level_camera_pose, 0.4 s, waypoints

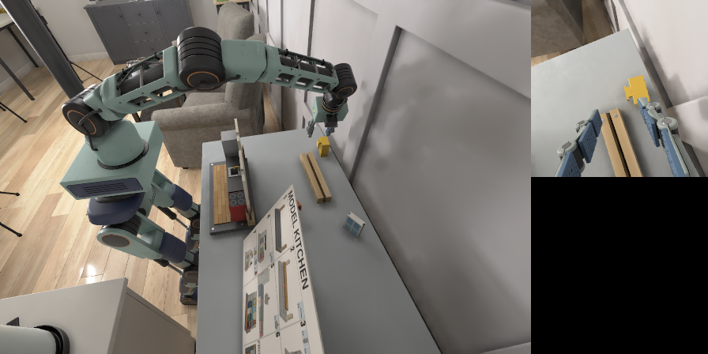R 172 547 725, -3 89 45, 100 1 5, 56. Base. Camera 698, -4 73 68, 100 5 0
R543637431497589545600501505056 B500500500

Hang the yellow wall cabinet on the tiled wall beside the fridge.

R551648440498590543600500503056
